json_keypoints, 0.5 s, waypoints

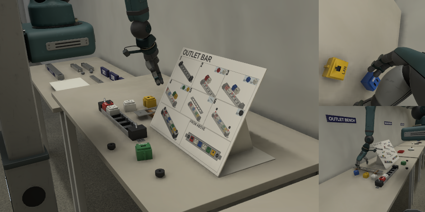R 468 211 952, 15 -35 -92, 48 84 -24, 65, tips 15 7 125, 24 87 126, 6 86 125. Base. Camera -158 -1091 1343, 41 85 -32, 89 -45 -6
{"arm": {"points": [449.4, 253.6, 1062.9, 447.6, 175.3, 962.5, 488.4, 246.9, 941.9], "thumb": [15.5, 6.8, 124.6], "index": [24.0, 86.9, 126.0], "middle": [6.4, 86.5, 125.5]}, "base": [0.0, 0.0, 0.000]}

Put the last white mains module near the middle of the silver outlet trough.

{"arm": {"points": [449.9, 253.5, 1062.7, 448.1, 175.1, 962.4, 489.1, 246.9, 941.7], "thumb": [15.6, 6.9, 124.6], "index": [24.0, 87.3, 125.9], "middle": [6.3, 86.9, 125.5]}, "base": [-19.8, 0.0, 0.002]}
